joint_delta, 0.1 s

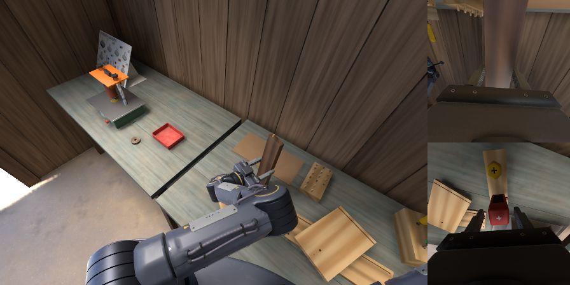R joints 45 40 -16 60 -2 64 -45, 377 -665 213, 0 0 -100, -17 -99 0, 67. L joints -54 104 -53 100 3 -95 -139, 540 -96 164, 65 -76 1, 76 65 0, 60. Torso joints 590. Base. Head 12 49. Camera 49 13 840, 64 14 -76, 21 -98 0

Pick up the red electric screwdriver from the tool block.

R513529505511508458499500 L500502501499499502499490 B500500500
